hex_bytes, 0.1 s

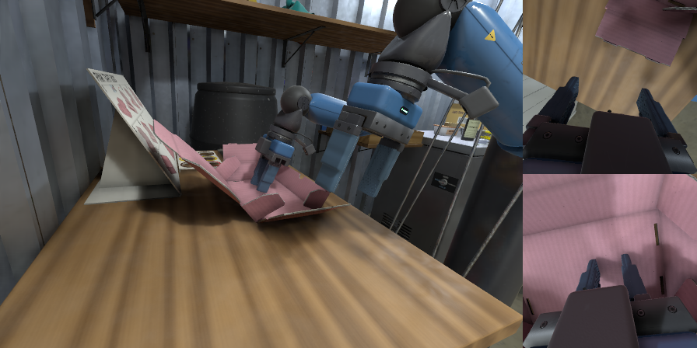R 12 228 587, -33 94 -11, -38 -3 92, 34. L 131 112 313, -25 97 -6, 82 25 52, 88. Base. Camera 1068, 2 32 95, 100 -7 0

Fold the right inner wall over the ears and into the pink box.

7FC74D7F57E07F9828A007F97FF7F87E87F1854104800800800
